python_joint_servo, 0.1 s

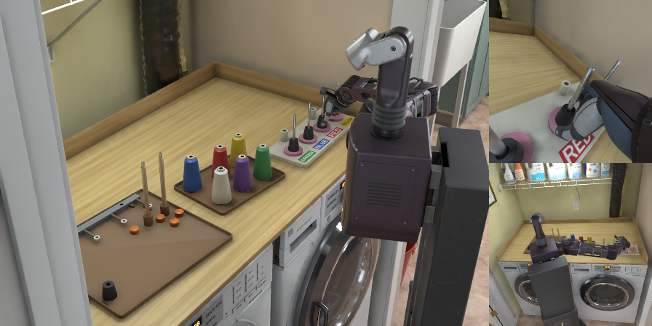R joints 110 119 -120 77 62 -36 64, 220 -719 53, 38 3 -93, 12 -99 2, 29, tips 13 11 104, 12 68 105, 5 36 61, -8 33 53, -18 34 48. Torso joints 829. Base. Camera 107 1213 1054, 16 -84 -52, -98 -19 0
arm.servo_j([1.919, 2.079, -2.090, 1.336, 1.083, -0.629, 1.117])
arm.gripper.move(0.029)
arm.move_thumb(0.013, 0.011, 0.104)
arm.move_index(0.012, 0.068, 0.105)
arm.move_middle(0.005, 0.036, 0.061)
arm.move_ring(-0.008, 0.033, 0.053)
arm.move_little(-0.018, 0.034, 0.048)
torso.move(0.829)
base.move(0.000, 0.000, 0.000)

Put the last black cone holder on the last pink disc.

arm.servo_j([1.896, 2.084, -2.041, 1.353, 1.093, -0.659, 1.104])
arm.move_thumb(0.012, 0.011, 0.104)
arm.move_middle(0.005, 0.036, 0.062)
arm.move_ring(-0.008, 0.034, 0.055)
arm.move_little(-0.018, 0.034, 0.049)
